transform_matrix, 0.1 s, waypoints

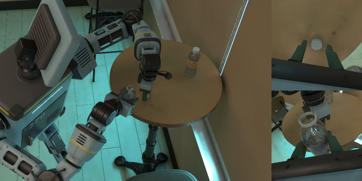R 383 222 1220, -3 90 -44, 100 3 0, 49. L 389 346 1128, -1 0 -100, 33 -94 -1, 50. Camera 872 -575 2379, -33 56 -77, 82 57 6
right matrix: -0.014 1.000 -0.027 0.383 0.443 0.030 0.896 0.222 0.896 0.000 -0.443 1.220; gripper: 0.049
left matrix: 0.943 0.331 -0.013 0.389 0.332 -0.943 0.003 0.346 -0.011 -0.007 -1.000 1.128; gripper: 0.050

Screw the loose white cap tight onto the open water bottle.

right matrix: -0.015 1.000 -0.022 0.383 0.435 0.027 0.900 0.222 0.900 0.004 -0.436 1.221; gripper: 0.047
left matrix: 0.943 0.331 -0.007 0.389 0.332 -0.943 0.002 0.347 -0.006 -0.004 -1.000 1.116
